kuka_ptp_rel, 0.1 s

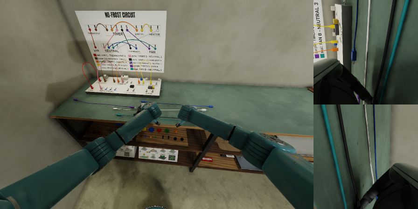R joints 66 17 -78 71 6 -90 40, 611 -224 13, 1 -70 -71, 100 1 0, 1, tips 15 36 124, 16 58 125, 7 45 64. L joints 49 1 -45 65 -25 -88 21, 611 186 14, 1 71 -71, -100 0 0, 0, tips 14 -36 125, 16 -57 126, 6 -44 67. Torso joints 321. Base. Camera 146 8 524, 74 7 -66, 10 -100 0

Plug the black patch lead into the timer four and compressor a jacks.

R: PTP_REL {A1 0.08, A2 2.08, A3 2.64, A4 3.79, A5 2.23, A6 -0.59, A7 0.27}
R: GRIP(0.0)
R: SET_thumb({thumb_x 0.0, thumb_y 1.3, thumb_z -0.9})
R: SET_index({index_x -0.1, index_y -0.1, index_z -0.9})
L: PTP_REL {A1 -0.22, A2 0.70, A3 2.48, A4 3.76, A5 2.28, A6 -1.33, A7 -0.85}
L: GRIP(0.2)
